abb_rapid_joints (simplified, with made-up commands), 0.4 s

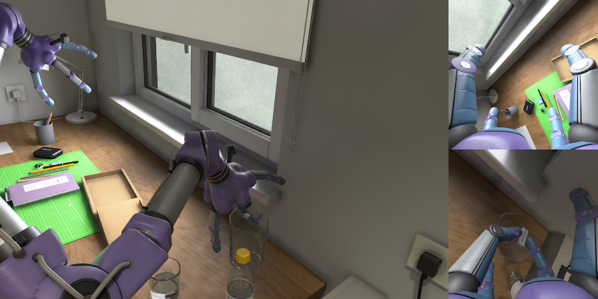R joints -1 49 108 53 -88 157, 596 -538 -5, 52 -25 -82, -45 -89 0, 14, tips 0 -16 179, 123 0 173, 1 17 179, -123 0 174. L joints 30 -9 121 46 -136 122, 659 207 237, 68 -7 -73, -24 -96 -14, 195, tips 0 110 179, 110 0 179, 0 -110 179, -110 0 179. Camera -98 -832 523, 80 44 -42, 50 -87 4
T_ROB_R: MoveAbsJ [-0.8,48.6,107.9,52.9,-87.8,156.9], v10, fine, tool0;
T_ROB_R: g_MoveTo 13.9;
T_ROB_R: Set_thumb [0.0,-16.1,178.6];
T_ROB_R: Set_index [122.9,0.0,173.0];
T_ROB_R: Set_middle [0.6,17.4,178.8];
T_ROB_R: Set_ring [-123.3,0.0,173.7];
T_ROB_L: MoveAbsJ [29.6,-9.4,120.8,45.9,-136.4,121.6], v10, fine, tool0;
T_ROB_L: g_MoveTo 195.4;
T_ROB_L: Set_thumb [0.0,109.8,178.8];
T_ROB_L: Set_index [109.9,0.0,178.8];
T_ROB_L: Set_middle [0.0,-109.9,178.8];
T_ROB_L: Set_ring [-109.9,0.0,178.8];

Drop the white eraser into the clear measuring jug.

T_ROB_R: g_MoveTo 23.0;
T_ROB_R: Set_thumb [0.0,-21.8,179.2];
T_ROB_R: Set_index [116.9,0.0,176.0];
T_ROB_R: Set_middle [0.6,23.3,179.4];
T_ROB_R: Set_ring [-117.3,0.0,176.7];
